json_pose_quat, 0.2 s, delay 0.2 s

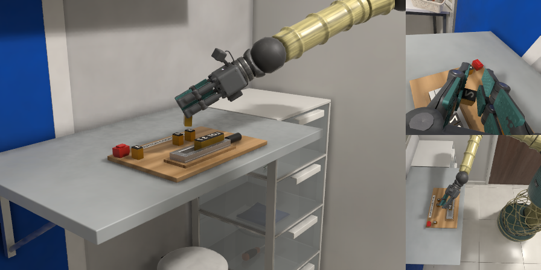R 877 99 143, 62 61 -49, 70 -71 0, 23. Camera 184 1013 402, 55 -78 -28, -82 -58 -1
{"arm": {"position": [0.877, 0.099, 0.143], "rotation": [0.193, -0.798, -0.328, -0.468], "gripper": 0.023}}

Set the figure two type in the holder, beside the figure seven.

{"arm": {"position": [0.853, 0.111, 0.135], "rotation": [0.273, -0.726, -0.482, -0.408], "gripper": 0.000}}
